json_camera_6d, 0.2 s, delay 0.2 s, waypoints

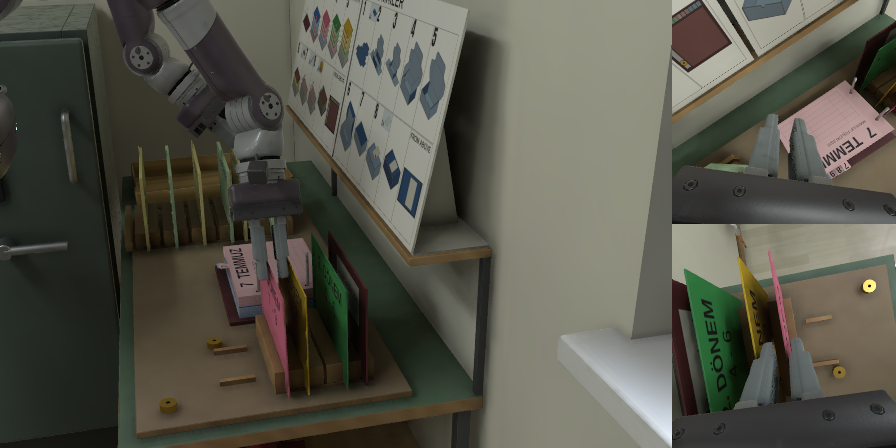R -88 64 1114, 11 99 0, -97 11 -22, 17. L -146 -136 1365, 74 64 21, -39 66 -65, 15. Base. Camera 1391, -2 -93 -37
{"right": {"position": [-0.088, 0.064, 1.114], "rotation": [0.217, -0.024, -0.976, -0.970, 0.108, -0.219], "gripper": 0.017}, "left": {"position": [-0.146, -0.136, 1.365], "rotation": [0.553, -0.398, -0.732, -0.386, 0.656, -0.649], "gripper": 0.015}, "base": [0.000, 0.000, 0.000]}

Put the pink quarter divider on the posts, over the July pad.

{"right": {"position": [-0.088, 0.063, 1.114], "rotation": [0.222, -0.023, -0.975, -0.969, 0.110, -0.223], "gripper": 0.000}, "left": {"position": [-0.146, -0.135, 1.365], "rotation": [0.552, -0.396, -0.734, -0.386, 0.658, -0.646], "gripper": 0.015}, "base": [0.000, 0.000, 0.000]}
